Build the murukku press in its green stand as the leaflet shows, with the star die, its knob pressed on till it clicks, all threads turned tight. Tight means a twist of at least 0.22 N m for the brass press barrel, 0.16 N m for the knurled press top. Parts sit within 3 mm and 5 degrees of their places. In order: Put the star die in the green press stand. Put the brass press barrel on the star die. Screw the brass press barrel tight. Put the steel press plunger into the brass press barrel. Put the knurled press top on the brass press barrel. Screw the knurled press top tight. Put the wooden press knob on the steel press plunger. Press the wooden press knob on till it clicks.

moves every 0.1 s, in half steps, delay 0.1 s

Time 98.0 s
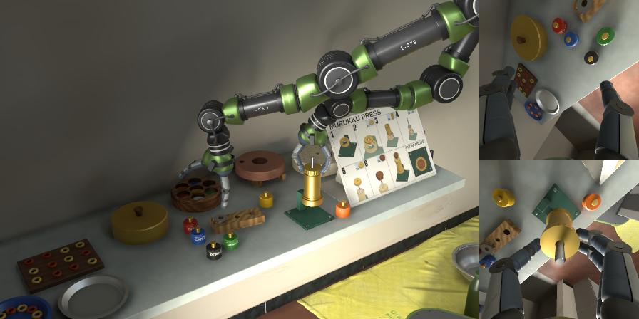C527 R547718659500600499594500466048t500467645i512532646m488533646e648656674 L463706612459588523577548457126t500575645i512426647m488426647e556619598

R504502501502628500500
R506502501502630500500
R506502501500630500500
R506502501500630500500
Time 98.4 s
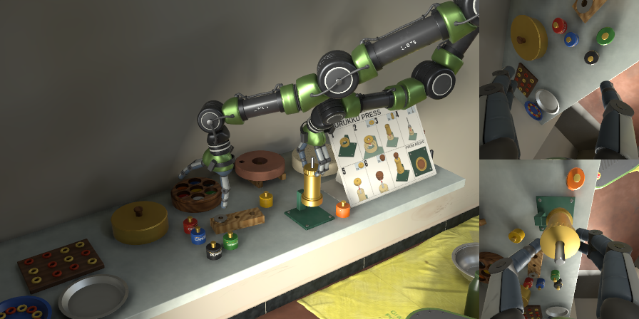C527 R547718660499600499543500410048t500467645i512532646m488533646e637648669 L463706612458588523577548457126t500575645i512426647m488426647e556619598

R506502501500626498500
R506502501500604498500
R504502501500578498500
R504502501500556498500
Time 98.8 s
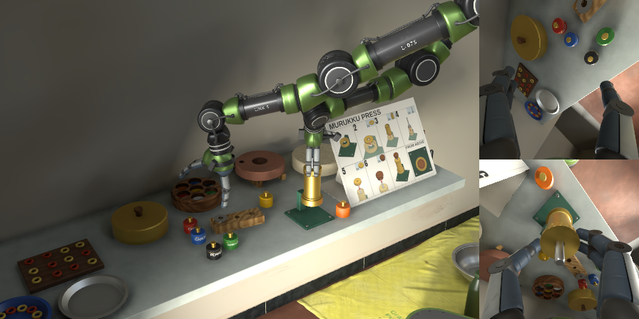C527 R548718660499600500474500403048t500467645i512532646m488533646e622634666 L464706612458588523577548457126t500575645i512426647m488426647e556619598

R506500501500536498500
hold
hold
hold
